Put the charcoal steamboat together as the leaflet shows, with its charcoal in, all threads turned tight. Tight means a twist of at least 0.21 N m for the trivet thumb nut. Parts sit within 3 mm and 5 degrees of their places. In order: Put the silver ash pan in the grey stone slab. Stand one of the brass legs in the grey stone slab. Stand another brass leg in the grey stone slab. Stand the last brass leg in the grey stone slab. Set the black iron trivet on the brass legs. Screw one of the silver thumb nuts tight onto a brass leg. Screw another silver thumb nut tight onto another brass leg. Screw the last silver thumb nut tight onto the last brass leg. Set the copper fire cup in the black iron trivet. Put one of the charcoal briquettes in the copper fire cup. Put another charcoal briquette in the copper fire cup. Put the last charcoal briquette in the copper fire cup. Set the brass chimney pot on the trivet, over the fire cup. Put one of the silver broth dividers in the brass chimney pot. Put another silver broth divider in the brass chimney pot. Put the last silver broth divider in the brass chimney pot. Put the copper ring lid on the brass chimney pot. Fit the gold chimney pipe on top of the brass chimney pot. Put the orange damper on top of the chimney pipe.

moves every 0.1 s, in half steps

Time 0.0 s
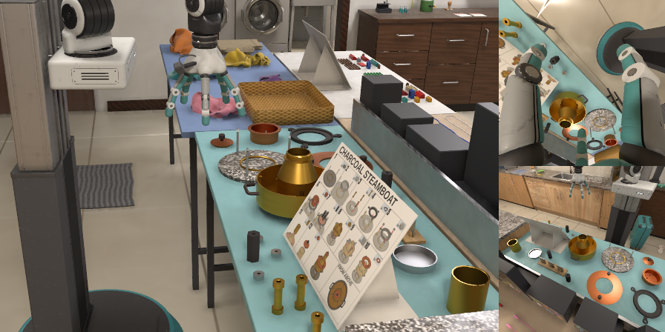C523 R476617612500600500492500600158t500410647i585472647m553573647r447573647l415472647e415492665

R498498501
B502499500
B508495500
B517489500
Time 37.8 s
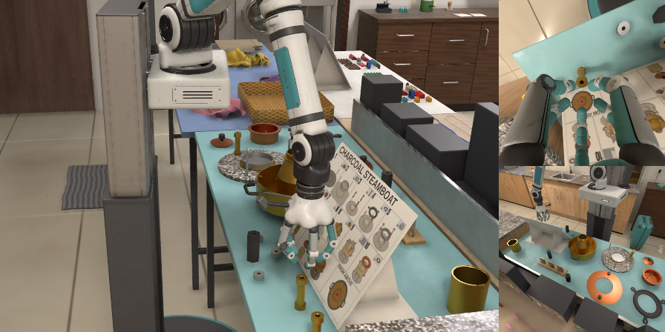C523 R534680544499600501589500546042t500471646i528491646m517524647r483523646l473491647e506527586

R494558502
R499532503
R499512503499502498500
hold
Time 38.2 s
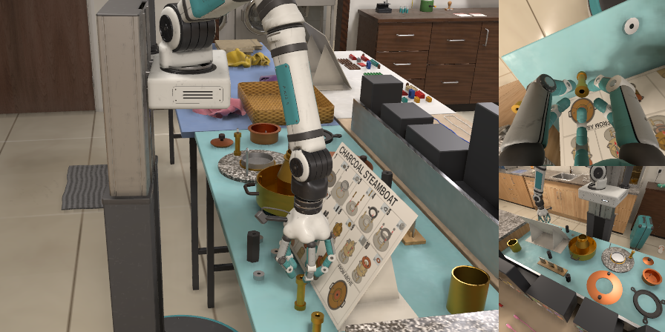C523 R534686544500600501589500545042t500471646i528491646m517524647r483523646l473491647e507534583

hold
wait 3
R499496503
R498496505
hold
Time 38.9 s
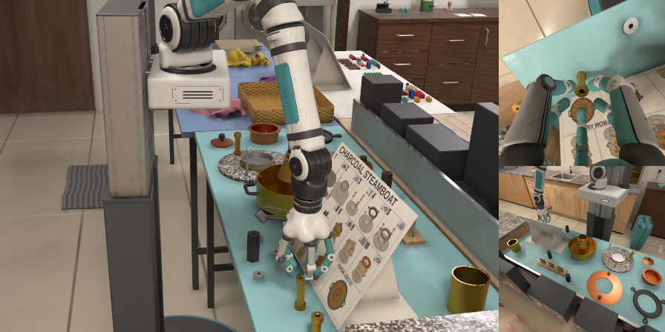C523 R534686544500600500589500545042t500471646i528491646m517524647r483523646l473491647e507533583

hold
R498500501500498500500l501500499
R496506501500492500500t500503500i497501500m498497500r502498500l505502499
R494514502500486500500t500504500i496501500m497496500r503497500l505502500
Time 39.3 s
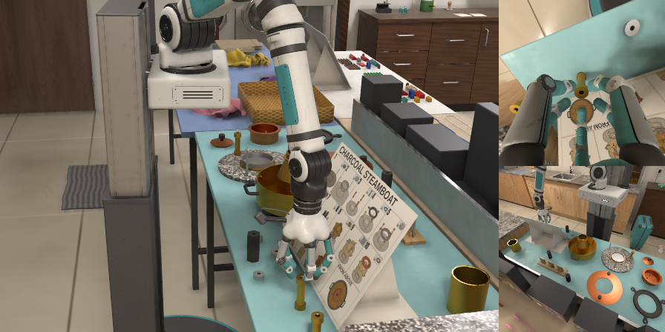C523 R534687544500600501588500548040t500472646i527491646m516523647r484523646l475492646e507534583

R494522502t500504500m497496500
R496526501498496501500t500504500i496502500m497496500r502496500l504501500
R497518503t500504500i496502500m497496500r502496500l505502500
R499506503t500504500i496502500m497496500r502496500l505502500
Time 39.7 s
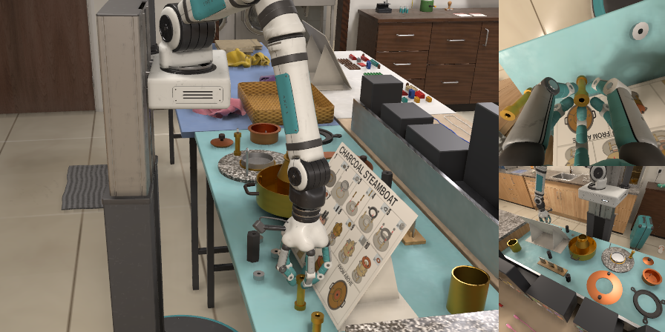C523 R534692544499600500586501551029t500477646i522493646m513518647r486518646l480494647e508537581

Rt500504500i495501500m497495500r503496500l505502500
Rt500504500i495501500m497495500l505502500
Rt500504500i495501500m497495499r503496500l506502499
Rt500504500i499500500m500499499r503496500l501500499
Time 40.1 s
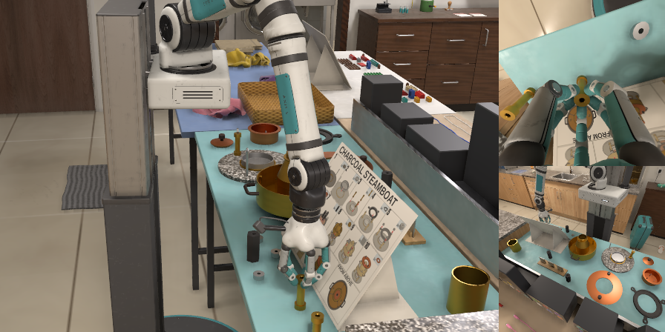C523 R534692544499600500586501551022t500481647i519494647m511515648r488515647l482495648e508537581

Rt500502499i495502498m496495497r503497498l506502497
Rt500507496i489504494m492489493r507491494l513504493
Rt500511493i482506489m488484489r510486489l519506489
Rt500512493i482506488m488484488r511486489l520506488
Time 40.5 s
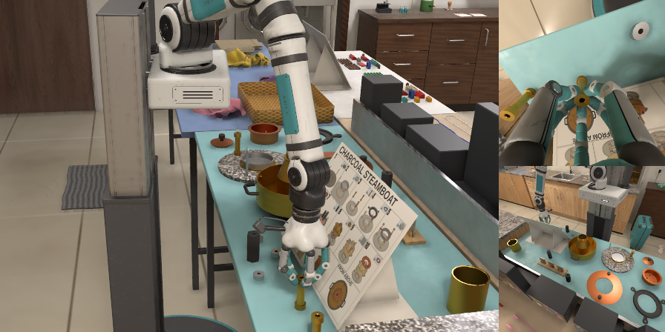C523 R533692544499600500586501551019t500482646i518494646m510514647r489514646l484495647e508537581

R498494501i482506489
R501472502i483507490l519505489
R503446503m489485489
R519416505
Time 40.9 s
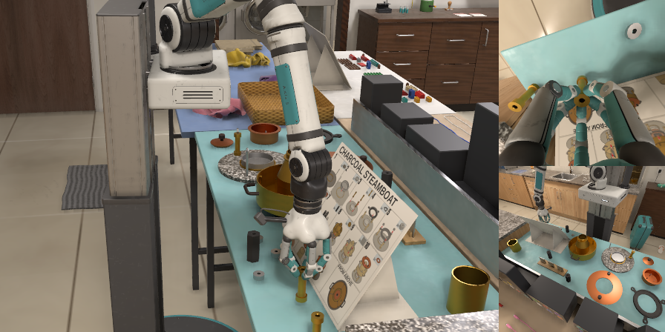C523 R534685545499600500586501551019t500482646i517494646m510514646r489514646l484495647e508533583

R539392510500504500500
R555386530500508500500
R561392551502508499500
R557404574502506499500
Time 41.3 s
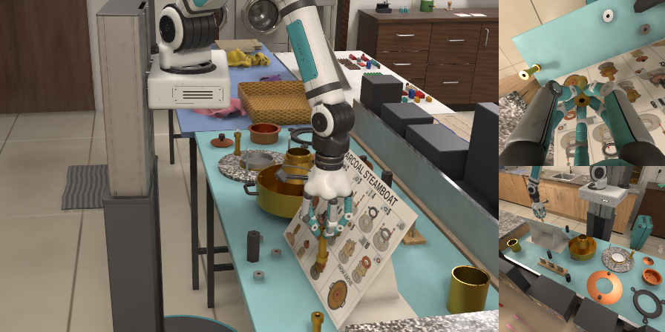C523 R546662552500600500588500547019t500482646i517494646m510514646r489514646l484495647e507518595

R549412590500504500500
R538424607500504500500
R529434616r511488491l520504489
R518442622
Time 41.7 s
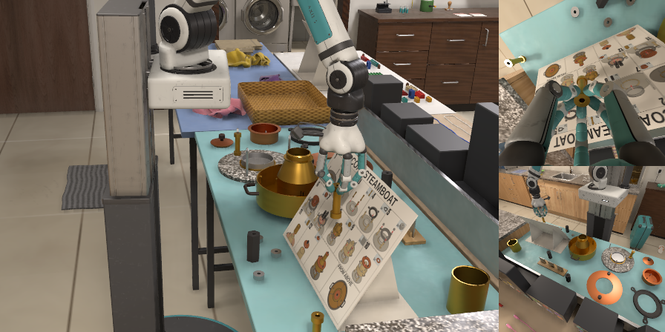C523 R554647575500600499589501545019t500482646i517494646m510514646r489514646l484495647e505505612

R509448626
R502454630
R496460631
R490466631502496499500
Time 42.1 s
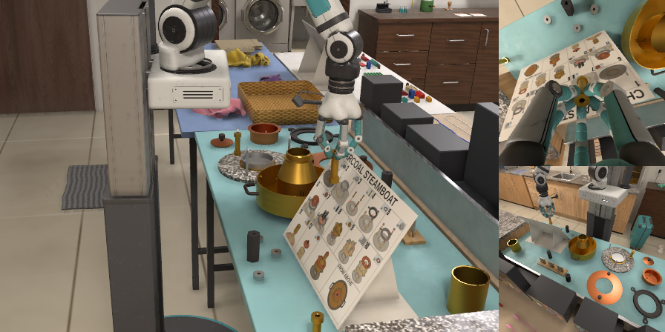C523 R555638602500600499589501545019t500482646i517494646m510514646r489514646l484495647e499496629

R483470631503494501500
R479474631503492501500
R475476633502490499500
R471480632502488499500
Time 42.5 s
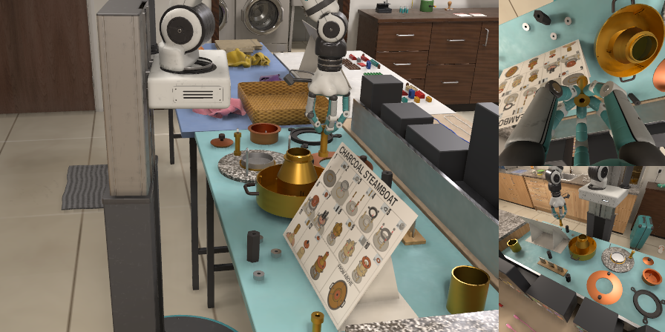C523 R551632631500600499586501551019t500482646i517494646m510514646r489514646l484495647e489491642

R466484630503488501500
R460490628503486501500
R457492629502482499500
R453496626502480499500
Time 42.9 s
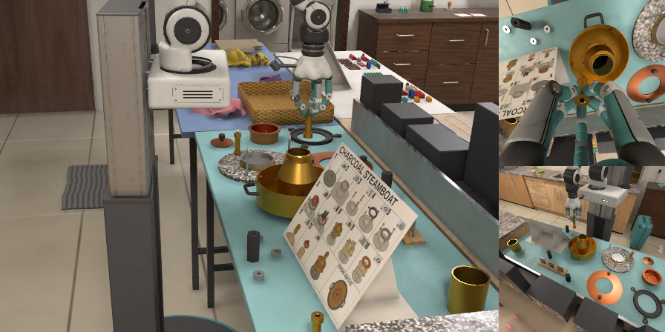C523 R542630658500600498580501560019t500482646i517494646m510514646r489514646l484495647e481488649

R449500626503480501500
R444506624504478500500i484508490m489485490l520504488
R440510621504476500500
R434516617503478501500
